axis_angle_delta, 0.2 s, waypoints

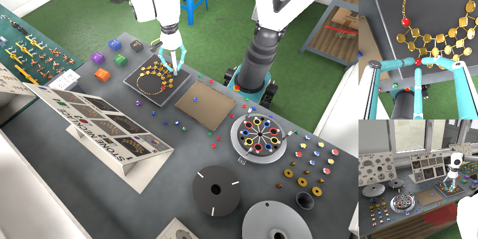R 443 -280 49, 0 0 -100, -77 -64 0, 18, tips 0 -16 199, 13 7 199, -13 7 199. Base. Camera 898 60 668, -37 -29 -88, -51 86 -7

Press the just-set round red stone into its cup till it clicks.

position: 0.0 0.1 -0.1; rotation: 0.61 0.69 0.40 0.7; gripper: 0.3; thumb: 0.0 0.9 0.0; index: -0.7 -0.4 0.0; middle: 0.7 -0.4 0.0
base: 0.0 0.0 0.0
